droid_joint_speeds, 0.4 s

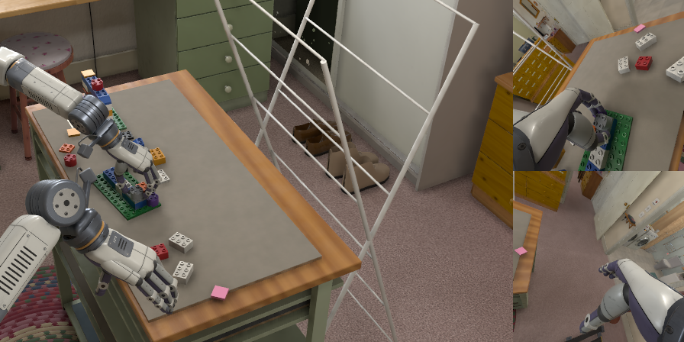R joints 95 31 -69 94 -117 94 -123, 615 -107 295, 0 0 -100, 100 0 0, 96, tips 15 -12 123, 21 106 124, 4 106 125, -13 107 122, -28 104 102. L joints 73 90 -87 114 65 -45 33, 484 438 62, -1 1 -100, -100 3 1, 39, tips 15 -19 124, 24 -73 125, 7 -74 124, -10 -42 59, -22 -40 53. Torso joints 694. Base. Camera 855 -947 1214, -5 79 -61, 100 9 4

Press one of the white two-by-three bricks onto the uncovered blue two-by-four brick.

[0.00, 0.00, 0.00, 0.00, 0.00, 0.00, 0.00, 0.00, 0.000, 0.000, 0.000, 0.000, 0.000, 0.000, 0.000, 0.000, 0.000, 0.000, 0.000, 0.000, 0.000, 0.000, 0.000, 0.13, -0.10, 0.18, 0.05, 0.14, -0.31, -0.04, 0.60, 0.000, -0.004, 0.000, 0.000, 0.004, 0.000, -0.002, 0.007, 0.000, 0.000, 0.005, 0.008, 0.001, 0.003, 0.007, 0.000, 0.000, 0.000, 0.000]
